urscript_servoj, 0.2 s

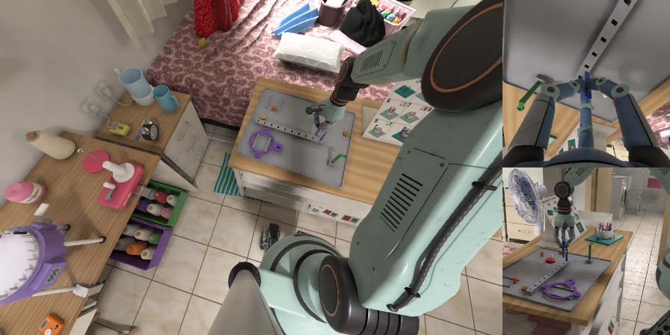R joints -6 30 99 -1 43 12, 497 54 118, 0 0 -100, 100 -9 0, 3, tips 0 -10 146, 9 5 146, -8 4 146. Torso joints 280. Base. Camera 26 225 704, 35 10 -93, 26 -96 0
servoj([-0.1039, 0.5317, 1.7301, -0.0159, 0.7453, 0.2051])
rq_move(249)
set_thumb([0.000, -0.010, 0.146])
set_index([0.009, 0.005, 0.146])
set_middle([-0.008, 0.004, 0.146])
set_torso([0.280])
set_base([0.000, 0.000, 0.0000])

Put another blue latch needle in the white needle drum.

servoj([-0.1043, 0.5092, 1.7262, -0.0156, 0.7714, 0.2051])
rq_move(255)
set_thumb([0.000, -0.007, 0.145])
set_index([0.003, 0.002, 0.143])
set_middle([-0.002, 0.002, 0.143])
